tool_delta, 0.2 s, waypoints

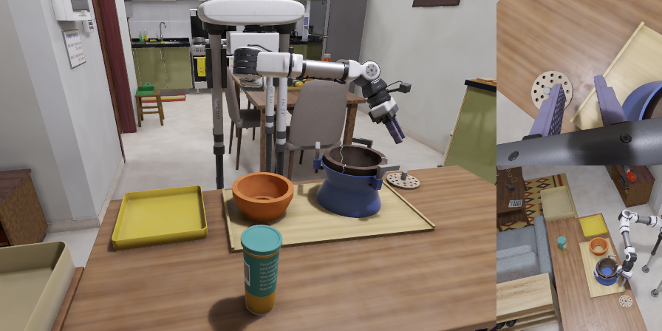R 469 341 902, 49 81 -33, -55 -1 -83, 35. Camera 533, 0 44 90, 100 0 0

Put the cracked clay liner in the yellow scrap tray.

R484596464502504498500
